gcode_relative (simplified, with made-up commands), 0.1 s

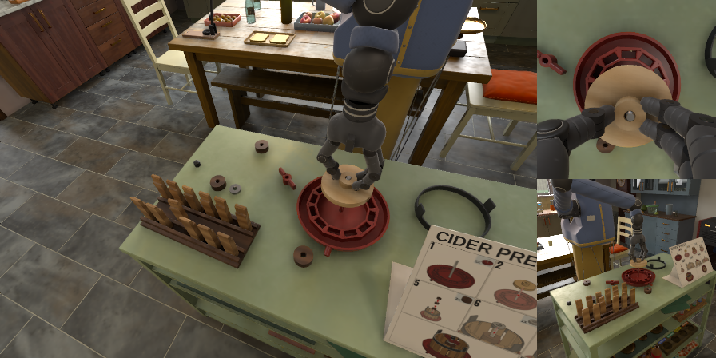R 722 21 169, 1 2 -100, 0 100 2, 28, tips 0 -24 176, 15 26 178, -15 27 178. Camera 1145 64 652, -55 -34 -77, -43 90 -9

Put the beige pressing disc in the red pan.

G91 G1 X-0.2 Y0.2 Z-15.0 A0.0 B0.0 C0.0 S13.4
M100 (thumb) 0.0 -1.3 1.1
M100 (middle) 0.0 -1.6 -0.6
